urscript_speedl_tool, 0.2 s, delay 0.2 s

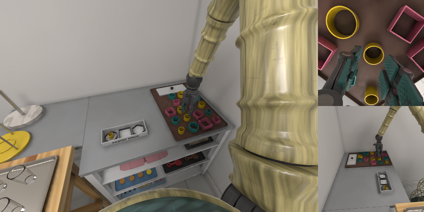R 187 554 591, -1 100 -3, 75 -1 -66, 41. Base. Head -24 41. Camera 1480, 0 66 75, 100 0 0

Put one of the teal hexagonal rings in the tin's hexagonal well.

speedl(in_tool([0.222, 0.102, 0.007, 0.00, -0.01, 0.50]), a=5)
rq_move(161)
set_base([0.000, 0.000, 0.00])
set_head([0.00, 0.00])
